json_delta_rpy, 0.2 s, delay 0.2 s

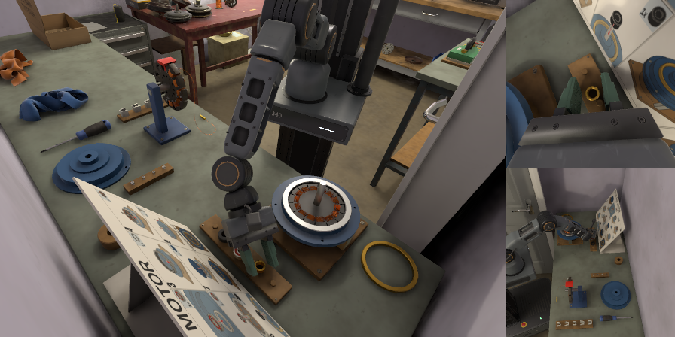R 680 130 35, 48 61 -63, 79 -62 -1, 35. Base. Camera 943 213 547, -67 -29 -68, -44 89 5

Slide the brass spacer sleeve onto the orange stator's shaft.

{"arm": {"position": {"x": 0.4, "y": -0.3, "z": 0.0}, "grip": 0.00}}
